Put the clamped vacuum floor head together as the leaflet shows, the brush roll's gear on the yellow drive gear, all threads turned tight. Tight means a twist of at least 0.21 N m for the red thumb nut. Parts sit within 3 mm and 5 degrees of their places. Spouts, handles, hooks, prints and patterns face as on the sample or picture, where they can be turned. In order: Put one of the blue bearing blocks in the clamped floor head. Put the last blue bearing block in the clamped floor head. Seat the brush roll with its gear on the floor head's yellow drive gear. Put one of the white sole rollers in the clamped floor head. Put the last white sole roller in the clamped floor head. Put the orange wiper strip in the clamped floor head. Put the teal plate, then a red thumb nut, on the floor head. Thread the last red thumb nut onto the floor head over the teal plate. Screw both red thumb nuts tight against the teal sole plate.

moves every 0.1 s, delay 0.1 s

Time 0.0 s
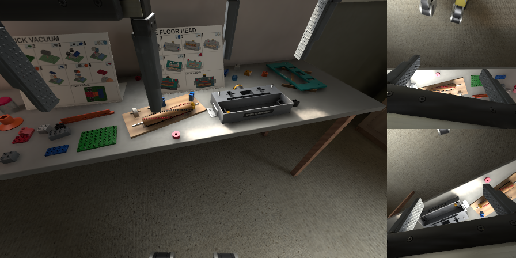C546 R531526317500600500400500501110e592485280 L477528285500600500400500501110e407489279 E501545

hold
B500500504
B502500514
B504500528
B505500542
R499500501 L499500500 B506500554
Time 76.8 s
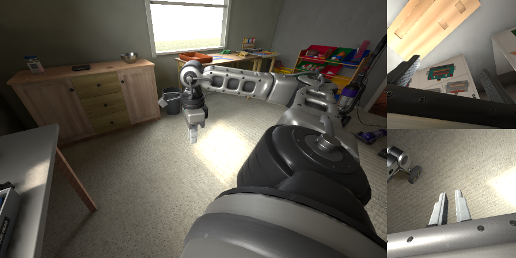C535 R501584354500600500477500597015e568537341 L400566167501600500492500400110e444539113 E441535

B500500425
B500500428
B500500432
B500500436
R499500500 B500500439
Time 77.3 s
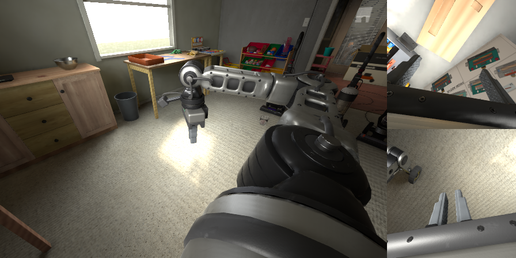C535 R501584354500600500477500597015e571537339 L400566167501600500492500400110e440539115 E441535

L500500499 B500500443
B500500448
B500500453
B500500458
B500500463
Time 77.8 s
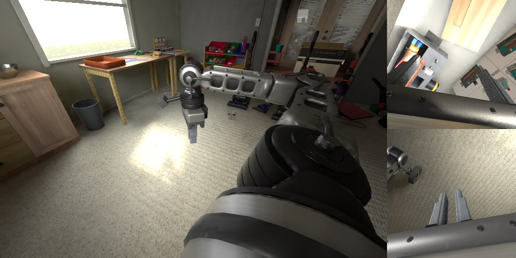C535 R501584354500600500477500597015e569537340 L400566167500600500492500400110e442539114 E441535

B500500468
R499500500 B500500474
B500500480
L500500499 B500500485
L501500499 B500500490
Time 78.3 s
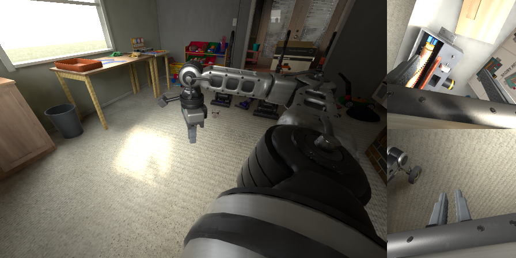C535 R501584354500600500476500597015e570537340 L400566167500600500492500400110e441539114 E441535

B501500497
B508500508
R499500500 L499500500500499500500 B520501523
L499501500 B535501538
R497500500 B548502551
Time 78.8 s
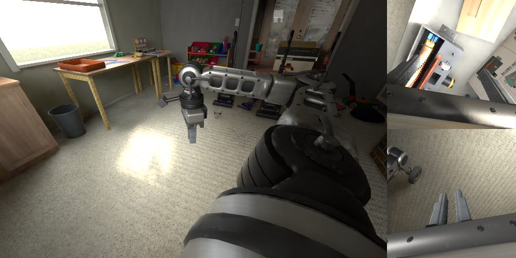C535 R500584354500600500476500597015e574537338 L400566167500600500493500400110e440540115 E441535

B557503560
L499500499 B561504565
R499500500 B560504565
B555503560
B547502551
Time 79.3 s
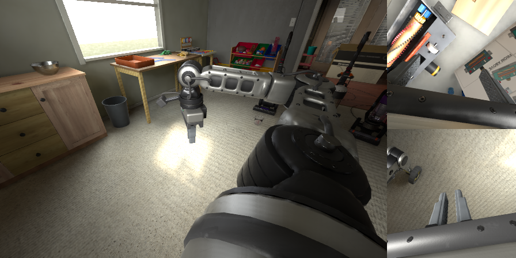C535 R500584354500600500477500597015e576537336 L400566166500600500492500400110e441540114 E441535

L501500500 B535501538
B520501523
R502499499 L501500500
R503499499 L501499501
hold
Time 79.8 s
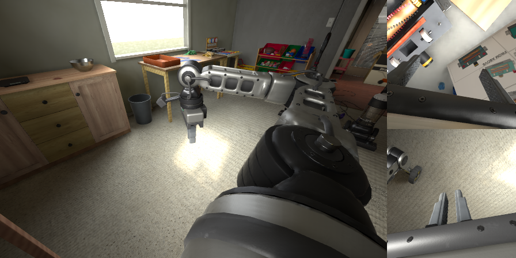C535 R501584354500600500477500597015e570537340 L400566167500600500492500400110e441540115 E441535

hold
hold
hold
E503500
E517499
E539498
